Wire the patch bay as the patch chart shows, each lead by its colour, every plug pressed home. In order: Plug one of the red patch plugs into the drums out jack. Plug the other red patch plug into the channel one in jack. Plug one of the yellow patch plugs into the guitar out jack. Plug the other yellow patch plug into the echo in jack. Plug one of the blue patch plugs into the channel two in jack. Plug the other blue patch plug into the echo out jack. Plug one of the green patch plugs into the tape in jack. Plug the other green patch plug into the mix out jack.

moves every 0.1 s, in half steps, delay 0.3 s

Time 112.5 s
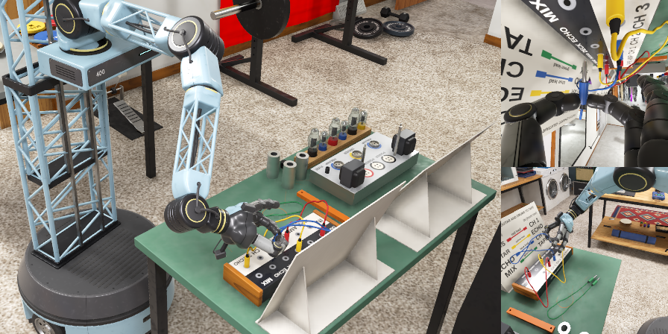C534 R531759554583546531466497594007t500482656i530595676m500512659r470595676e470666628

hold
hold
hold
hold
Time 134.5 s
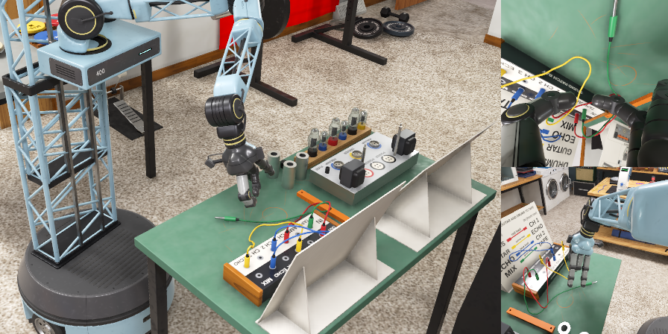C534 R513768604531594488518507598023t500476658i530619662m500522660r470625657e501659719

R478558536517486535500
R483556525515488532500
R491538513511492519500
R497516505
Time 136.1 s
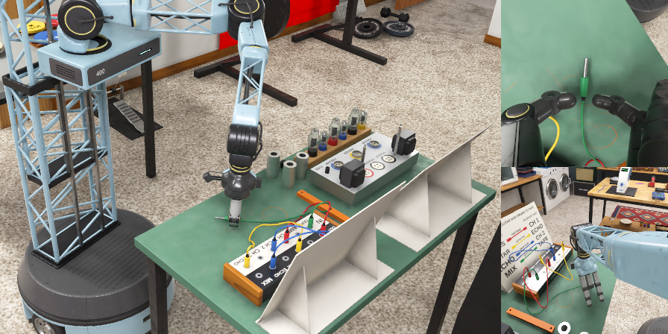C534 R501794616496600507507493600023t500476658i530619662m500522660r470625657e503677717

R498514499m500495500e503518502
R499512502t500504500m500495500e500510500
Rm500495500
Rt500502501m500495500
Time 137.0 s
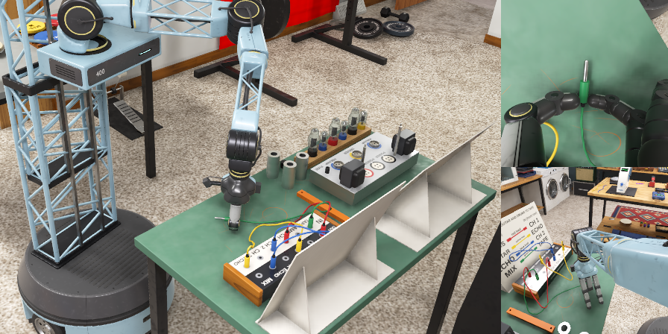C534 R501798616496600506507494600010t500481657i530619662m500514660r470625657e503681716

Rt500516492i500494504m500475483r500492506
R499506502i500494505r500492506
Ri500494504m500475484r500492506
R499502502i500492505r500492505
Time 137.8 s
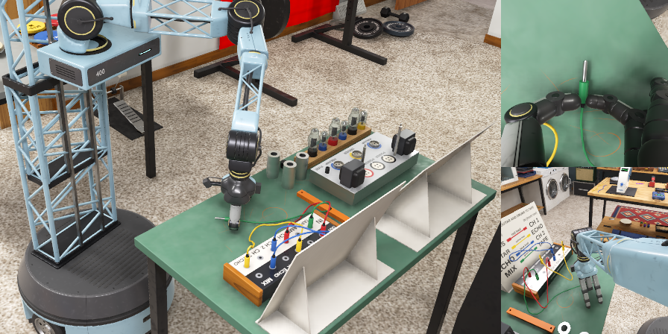C534 R501798616496600507507493600006t500483656i530610669m500511659r470613666e503680716

R504450491497502493500r500492504
R507432476496502485500e499450487
R512420457496502473500i500497501r500496502e497436472
R517416439496502466500i500496501r500496502e495432453
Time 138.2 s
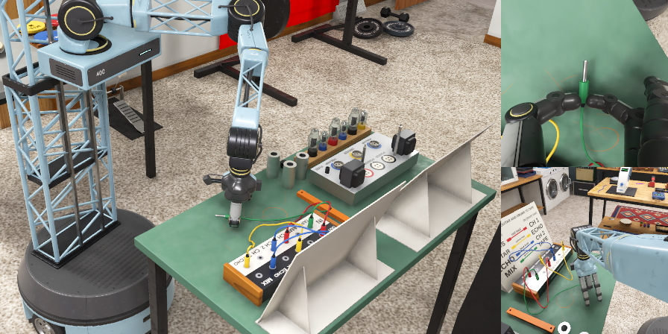C534 R501794616496600507507493600005t500483656i530603673m500512659r470604672e503678716

R520420427495502461500
R523424419495502461500i500497501r500497501
R525428416495502461500
R525434411493502460500e483456414
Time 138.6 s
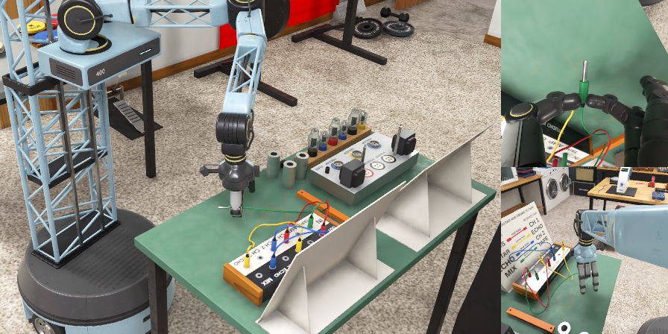C534 R504780608512599504508495600005t500483656i530597675m500512659r470598675e503666711

R526440407493502460500e480468410
R527446405494502458500
R529450402494502458500
R528458401494502458500
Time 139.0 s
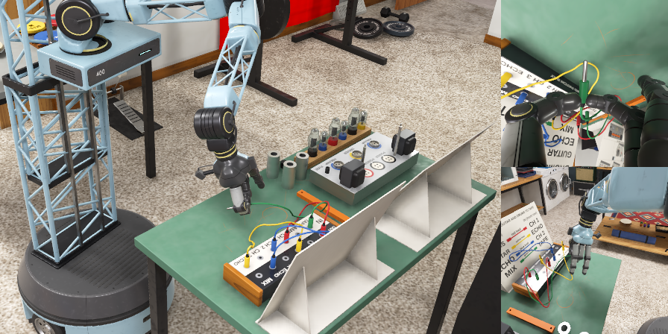C534 R510765592538592501508496600005t500483656i530595676m500512659r470594676e500654696

R528464396494502458500e466502396
R527478393494502458500
R527494391494502458500
R521518399493502460500
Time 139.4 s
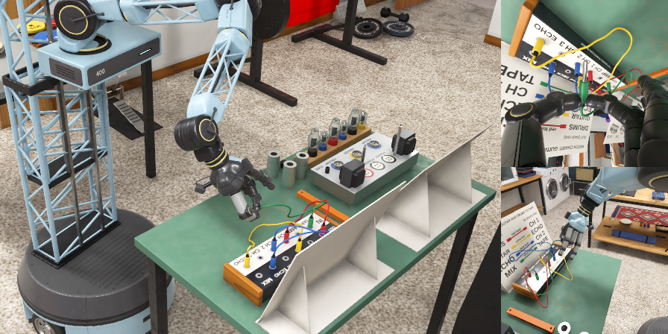C534 R517754572562579497508497600005t500483656i530594676m500512659r470594676e495650676

R513548415493502460500
R505568441494502462500
R498572467495504468500e470578437
R496556488496502478500
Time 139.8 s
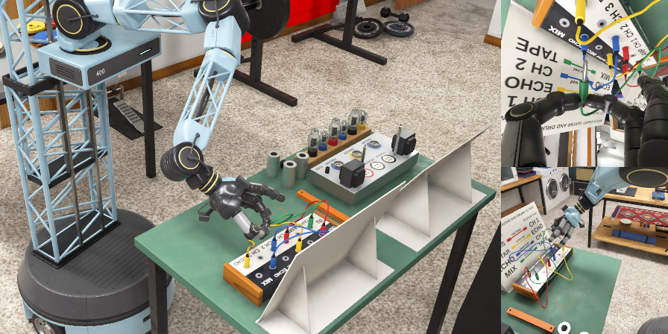C534 R523752551581559494509498600005t500483656i530594676m500512659r470594676e487655654

R497532501498502489500
hold
hold
hold
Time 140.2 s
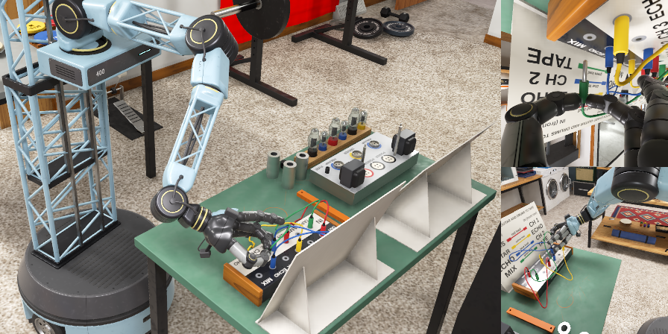C534 R523764542591541491510500600005t500483656i530594676m500512659r470594676e480669641

hold
hold
hold
R501500503
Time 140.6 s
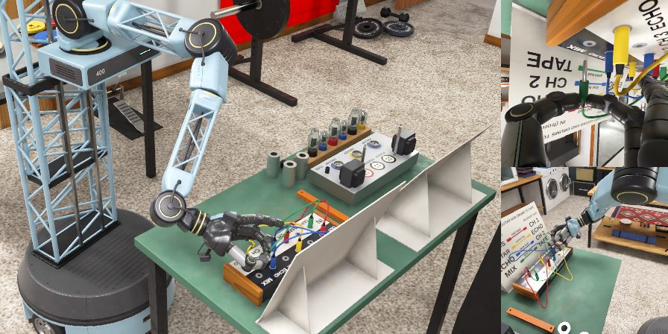C534 R523765542592539491510500599005t500483656i530594676m500512659r470594676e480670640

hold
hold
hold
R497502501502494489500
R496504499504490479500
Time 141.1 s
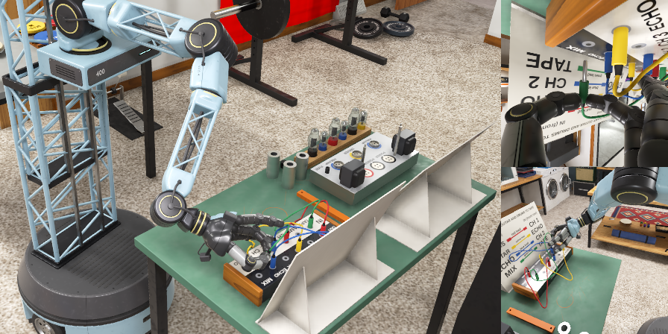C534 R523765543592539491510500599005t500483656i530594676m500512659r470594676e480670640

R491508499506488473500
R493506500504488472500
R494512501503490481500
R496522499
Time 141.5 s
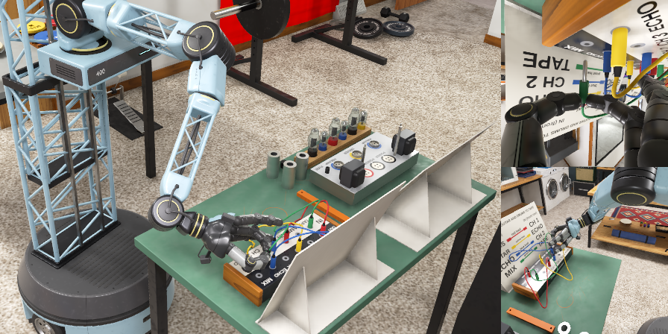C534 R523765543594534494507498600005t500483656i530594676m500512659r470594676e478672637

R497520501
R498516503
R497512501
R498512499t500516491m500473481
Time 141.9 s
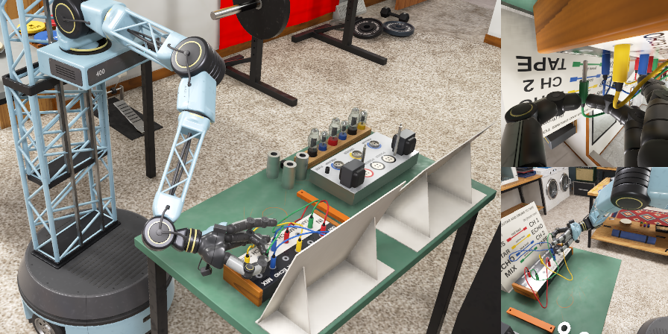C534 R522767543598521501500495600005t500483656i530594676m500512659r470594676e472679629

R498510499
R500510500
hold
hold
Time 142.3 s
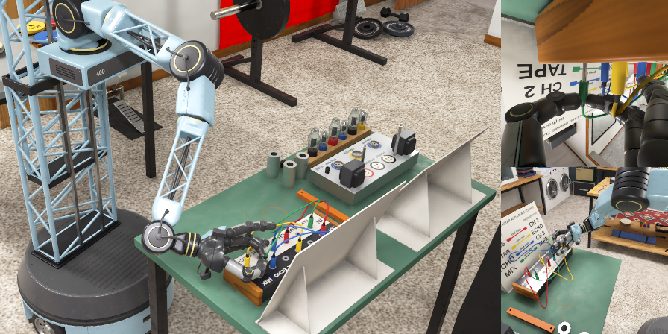C534 R522770543598521501500495600005t500483656i530594676m500512659r470594676e471681629

hold
R488506507510504499500
R478510512520508499500
R481516511523514498500
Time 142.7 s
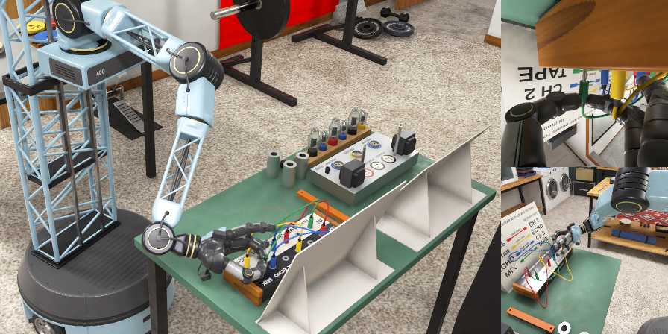C534 R522771543598521501500495600005t500483656i530594676m500512659r470594676e471682629

R490522508517516499500
R497528508510512499500t500518489m500473481
R498530506
R497528505502500504500
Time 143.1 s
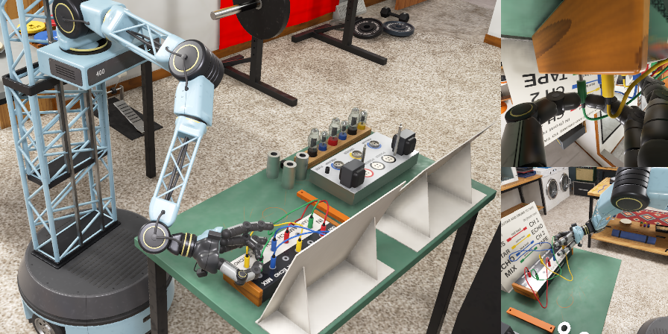C534 R519772544598520496507484598006t500482658i530594676m500511659r470594676e471680628

R497532505504500508500
R499528504504498508500
R497522505504498508500
R498520506
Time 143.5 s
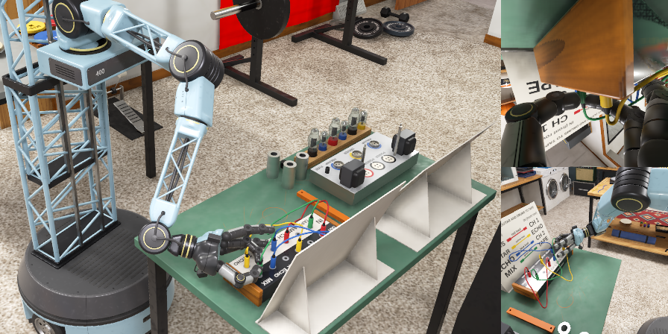C534 R519776544597521493511482598006t500482658i530594676m500511659r470595676e472681629

hold
hold
R499510502t500517490i500503499m500476484r500503499
R500504500t500508495i500513493m500489493r500514493
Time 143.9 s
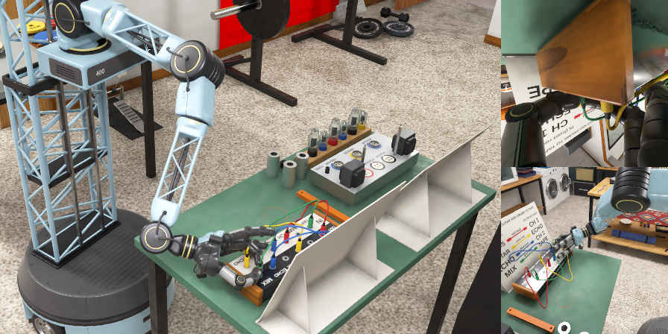C534 R519777544597525494510482598006t500482658i530594676m500511659r470595676e472681629

R500502500t500498499i500524485m500505499r500521487
Rt500494501m500511501r500524484
Rt500494501i500515490m500512501r500517488
R502500501499500502500t500494501i500508494m500511502r500512491
R498486499494496513500t500497500i500505496
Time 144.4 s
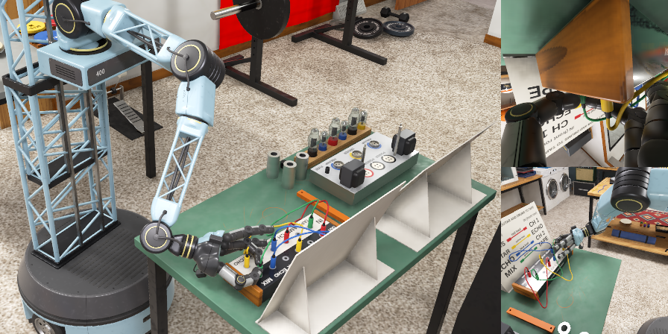C534 R519777544597525494511481598008t500481658i530605670m500512659r470606671e472680630

R495474497488490526500t500499499i500505496m500501500r500502498
R490464493485488533500m500498500
R487466487484488535500t500501500m500497500e527470535
R487464477484488535500e523480530
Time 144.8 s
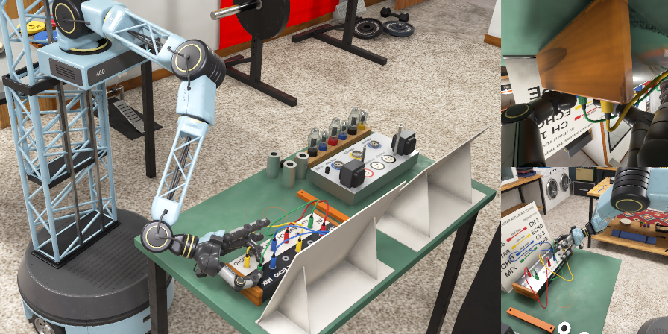C534 R519777544596528495511482598026t500475658i530621659m500524660r470625657e473680630

R483464467486488536500m500497499
R481464456486488536500m500497499
R479466445484488535500
R479466433484488535500m500499500
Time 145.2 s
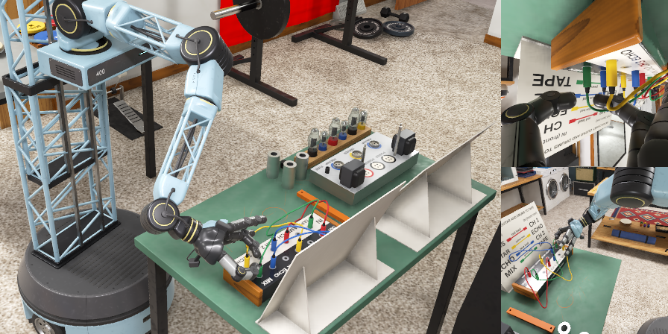C534 R516771542587549498505495600025t500476658i530625656m500524661r470625657e478674637

R480468429485490533500m500501500
R485480450490494522500m500501500
hold
R501500498
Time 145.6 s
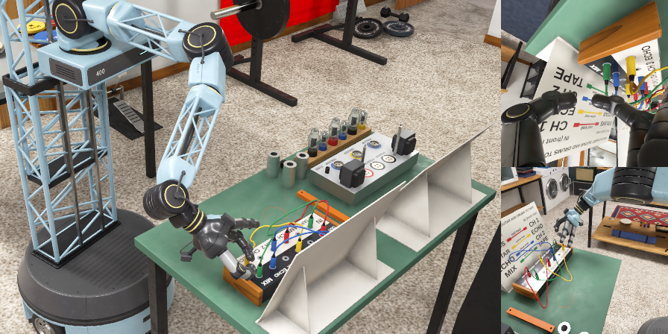C534 R512764531573568499496506600022t500476658i530625656m500521660r470625657e478672637

hold
hold
hold
R479480496501500503500t500498500m500502500
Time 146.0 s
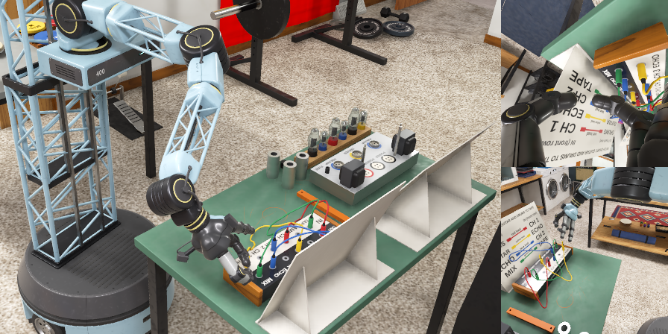C534 R510762525566575498492510599023t500476658i530625656m500522660r470625657e476673635

R455458492500500507500t500495500m500505500
R436440503499502509500t500491500m500508500
R434440523499502509500t500489500m500511500e517464525
R437440540499500512500t500488504m500512504e523462537
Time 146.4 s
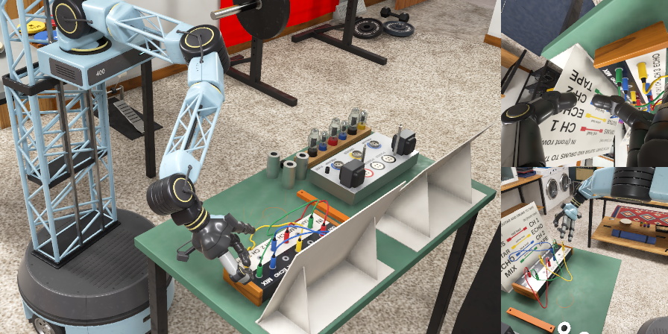C534 R509761524566575498492510599023t500476658i530625656m500522660r470625657e476672635

R439444546499500512500t500491505m500510506
R443448546501500510500
R446454546501500510500
R456462541502500508500m500500501
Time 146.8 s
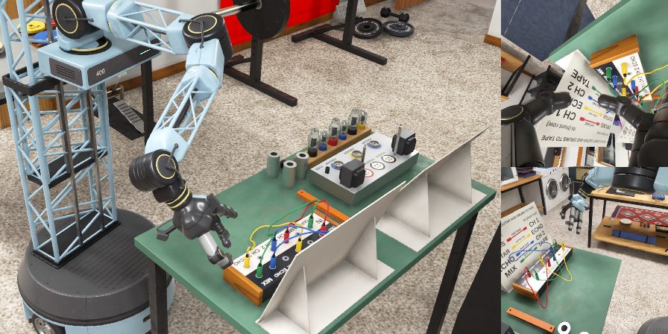C534 R496749527561579496492511599044t500466659i530625656m500533661r470625657e479664639

R466468533502500508500
R480482520
Rt500499500
hold
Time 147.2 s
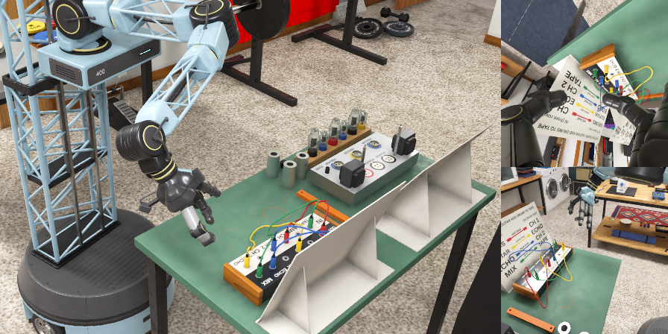C534 R485740536556583495492511599056t500460664i530625656m500539666r470625657e482656646

hold
hold
hold
hold
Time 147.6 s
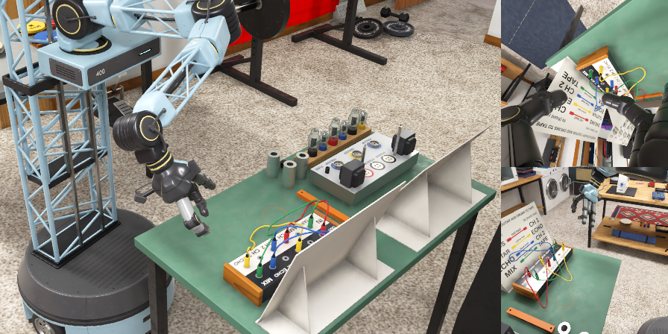C534 R483738539554584496492510599056t500460664i530625656m500539666r470625657e483654648

hold
hold
hold
hold
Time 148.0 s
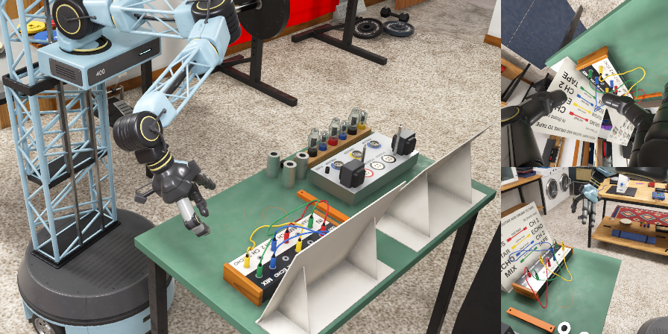C534 R483738539554584496492510599056t500459664i530625656m500539666r470625657e483654648

hold
hold
hold
hold
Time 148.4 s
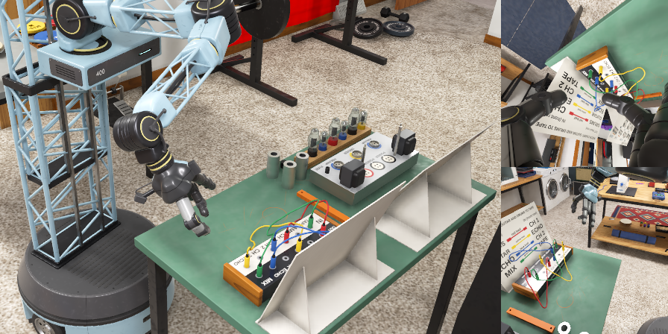C534 R483738539554584496492510599056t500459664i530625656m500539666r470625657e483654648

done
